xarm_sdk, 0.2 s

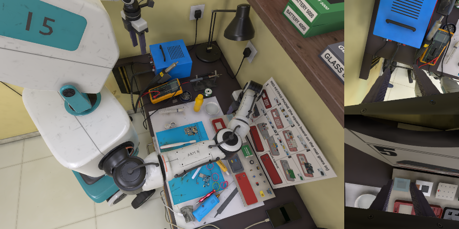R 616 -266 26, -3 2 -100, -42 -91 0, 46. L 423 259 250, 0 0 -100, 0 -100 0, 60. Base. Camera 82 -364 898, 31 33 -89, 75 -66 2
right.set_servo_cartesian([615.5, -265.7, 26.0, -179.9, 1.9, -25.1])
right.set_gripper_position(307)
left.set_servo_cartesian([423.1, 258.6, 250.2, 180.0, -0.1, -0.1])
left.set_gripper_position(399)
base.move(0.0, 0.0, 0.0)

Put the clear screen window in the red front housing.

right.set_servo_cartesian([615.1, -265.2, 24.0, -179.9, 1.9, -25.1])
left.set_servo_cartesian([423.2, 258.7, 250.1, 180.0, -0.1, -0.1])
base.move(-0.3, 0.0, 0.0)
